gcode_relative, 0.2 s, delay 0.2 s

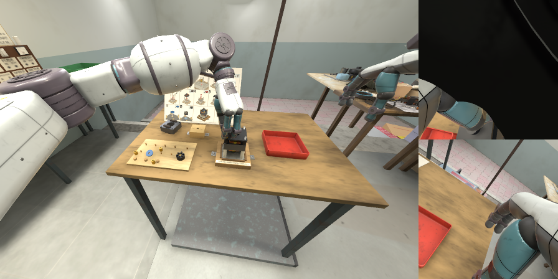R 727 -449 220, -1 0 -100, 100 -5 -1, 90, tips 22 3 153, 34 113 155, 9 113 154. L 667 -22 140, 0 -2 -100, 90 44 -1, 0, tips 22 -48 152, 34 -67 154, 9 -69 154. Base. Head 4 38. Camera 265 6 418, 79 6 -61, 7 -100 0

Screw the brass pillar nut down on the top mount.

T1 G91 G1 X0.0 Y0.0 Z0.0 A0.0 B0.0 C0.0 S90.2
T2 G91 G1 X0.3 Y-0.9 Z0.6 A-0.1 B0.6 C-15.2 S0.0
T2 M100 (thumb) -0.1 3.0 0.9
T2 M100 (index) 0.7 -2.7 0.8
T2 M100 (middle) 0.5 -2.0 0.6
